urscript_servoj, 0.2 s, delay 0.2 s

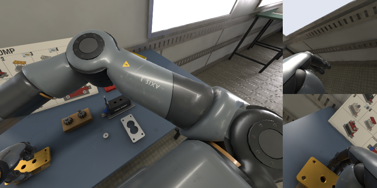R joints 113 -1 -87 78 -107 80 -76, 377 262 847, 0 -1 -100, 100 3 0, 53, tips 17 13 124, 27 82 125, 6 82 124, -13 41 63. L joints -35 60 65 134 61 -101 45, 313 567 1011, 0 1 -100, -70 -71 -1, 96, tips 17 13 122, 29 -106 123, 6 -107 125, -18 -107 121. Torso joints 531. Base. Camera 117 -41 1284, 57 -35 -74, -52 -85 0
servoj([1.9725, -0.0202, -1.5231, 1.3563, -1.8696, 1.3958, -1.3196]) # right
rq_move(115) # right
set_thumb([0.017, 0.013, 0.124]) # right
set_index([0.027, 0.082, 0.125]) # right
set_middle([0.006, 0.082, 0.124]) # right
set_ring([-0.013, 0.041, 0.063]) # right
servoj([-0.6157, 1.0387, 1.1257, 2.3472, 1.0585, -1.7639, 0.7783]) # left
rq_move(0) # left
set_thumb([0.017, 0.013, 0.122]) # left
set_index([0.029, -0.106, 0.123]) # left
set_middle([0.006, -0.107, 0.125]) # left
set_ring([-0.018, -0.107, 0.121]) # left
set_torso([0.531])
set_base([0.000, 0.000, 0.0000])

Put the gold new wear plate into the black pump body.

servoj([1.9925, 0.0106, -1.4995, 1.3766, -1.8510, 1.4129, -1.3344]) # right
rq_move(154) # right
set_thumb([0.018, 0.033, 0.121]) # right
set_index([0.026, 0.072, 0.124]) # right
set_middle([0.006, 0.072, 0.122]) # right
set_ring([-0.013, 0.041, 0.059]) # right
servoj([-0.6158, 1.0375, 1.1276, 2.3494, 1.0590, -1.7653, 0.7785]) # left
set_base([0.000, 0.000, -0.0001])
